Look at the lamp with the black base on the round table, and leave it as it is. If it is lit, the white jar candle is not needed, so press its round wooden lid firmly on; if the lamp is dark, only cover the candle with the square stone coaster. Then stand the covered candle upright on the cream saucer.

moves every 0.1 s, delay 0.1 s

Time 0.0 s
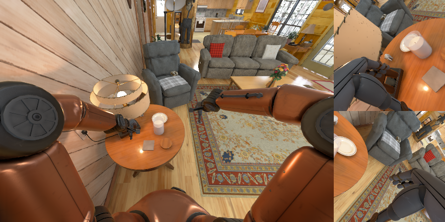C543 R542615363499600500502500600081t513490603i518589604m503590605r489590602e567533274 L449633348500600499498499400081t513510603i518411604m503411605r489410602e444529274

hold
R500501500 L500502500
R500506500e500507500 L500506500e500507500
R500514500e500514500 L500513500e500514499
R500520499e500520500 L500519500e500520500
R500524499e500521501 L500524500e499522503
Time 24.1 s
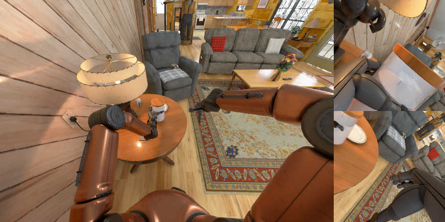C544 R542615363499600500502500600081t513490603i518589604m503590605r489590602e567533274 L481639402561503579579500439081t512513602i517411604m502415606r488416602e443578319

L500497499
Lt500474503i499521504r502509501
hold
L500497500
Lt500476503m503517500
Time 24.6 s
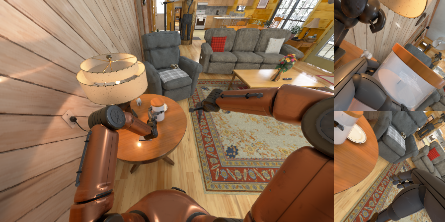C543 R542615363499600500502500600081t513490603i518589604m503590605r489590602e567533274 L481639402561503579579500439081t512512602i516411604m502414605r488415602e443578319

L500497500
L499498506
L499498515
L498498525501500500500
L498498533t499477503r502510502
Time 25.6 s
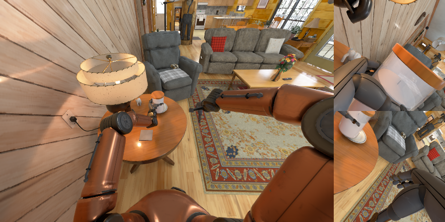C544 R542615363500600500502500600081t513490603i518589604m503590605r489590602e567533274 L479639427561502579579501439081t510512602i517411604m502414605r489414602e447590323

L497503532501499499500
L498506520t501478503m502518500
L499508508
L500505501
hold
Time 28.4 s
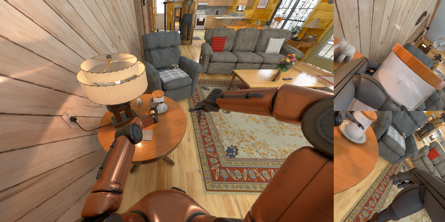C543 R542615363499600500502500600081t513490603i518589604m503590605r489590602e567533274 L479646438560500580580501440081t511516601i515410603m502412605r489412602e454609324

Lt504518486i502482487m501483489r501481488
Lt501514488i502489492m501489492r501486490
Lt499505495m501494496r500492494
Lt500499500i501501501
L499501498t500498502r500499499
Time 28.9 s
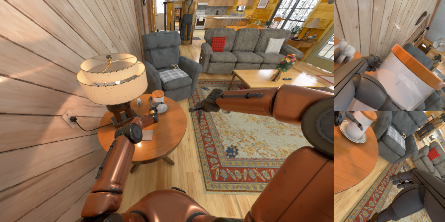C543 R542615363499600500502500600081t513490603i518589604m503590605r489590602e567533274 L479646438560500580580501440081t513532590i517392591m503394595r490393591e454609324

L496500493t498498501
L491499486t499499500
L487498478
L487497471t501500500
L490494465
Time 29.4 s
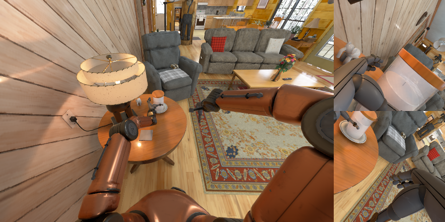C543 R542615363499600500502500600081t513490603i518589604m503590605r489590602e567533274 L475646431560501580580501440081t512529591i518393592m504392593r489392590e446599324

L493493462
L494492461
L495492461
L496492461
L496493465
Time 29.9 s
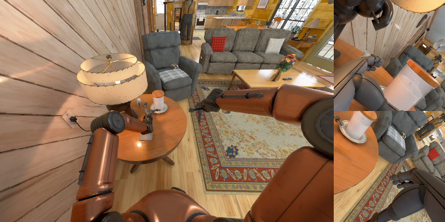C543 R542615363499600500502500600081t513490603i518589604m503590605r489590602e567533274 L471643413560501580580501440081t512529591i518393592m504392593r489392590e439586321

L497495473
L498496483
L500498492
hold
hold
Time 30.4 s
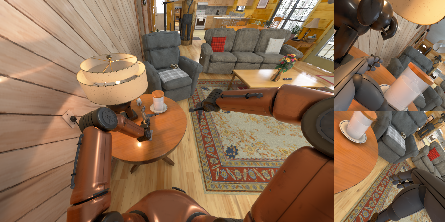C543 R542615363499600500502500600081t513490603i518589604m503590605r489590602e567533274 L470640400560501580580501440081t512529591i518393592m504392593r489392590e435580319

hold
hold
hold
L500500500
hold
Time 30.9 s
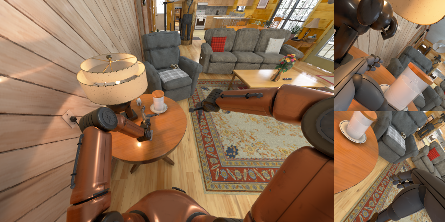C543 R542615363499600500502500600081t513490603i518589604m503590605r489590602e567533274 L470640400560501580580501440081t512529591i518393592m504392593r489392590e435580319

L500500500
hold
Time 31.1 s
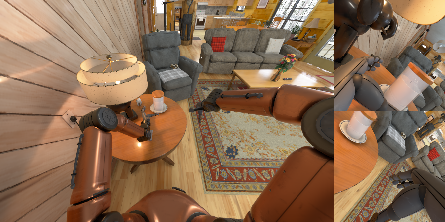C543 R542615363499600500502500600081t513490603i518589604m503590605r489590602e567533274 L470640400560501580580501440081t512529591i518393592m504392593r489392590e435580319

hold
hold
hold
hold
hold
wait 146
done
